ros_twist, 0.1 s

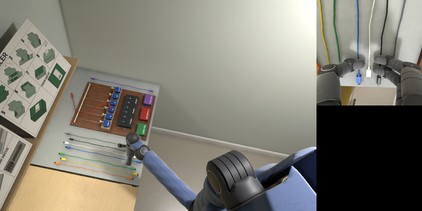R 232 -687 3, 0 0 -100, -59 -81 0, 19, tips 0 -21 158, 15 20 160, -15 20 160. Base. Camera 505 -137 1557, -32 -45 -83, -90 42 12

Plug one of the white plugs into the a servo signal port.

twist: {linear: {x: -0.045, y: 0.030, z: -0.002}, angular: {x: 0.00, y: 0.00, z: 0.00}}
gripper: {position: 0.020}
thumb: {thumb_x: 0.000, thumb_y: 0.000, thumb_z: 0.000}
index: {index_x: 0.000, index_y: 0.000, index_z: 0.000}
middle: {middle_x: 0.000, middle_y: 0.000, middle_z: 0.000}
cmd_vel: {linear: {x: 0.000, y: 0.000}, angular: {z: 0.00}}
